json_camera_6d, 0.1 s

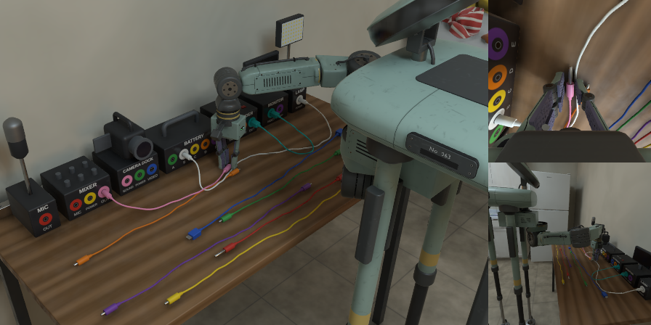R -43 -3 1599, 0 83 55, 90 24 -36, 19. Base. Camera 905, 0 -83 -55
{"arm": {"position": [-0.043, -0.003, 1.599], "rotation": [0.427, -0.498, 0.755, 0.904, 0.237, -0.355], "gripper": 0.019}, "base": [0.000, 0.000, 0.000]}

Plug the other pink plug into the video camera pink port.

{"arm": {"position": [-0.043, -0.003, 1.599], "rotation": [0.425, -0.499, 0.755, 0.905, 0.236, -0.354], "gripper": 0.000}, "base": [0.000, 0.000, 0.000]}
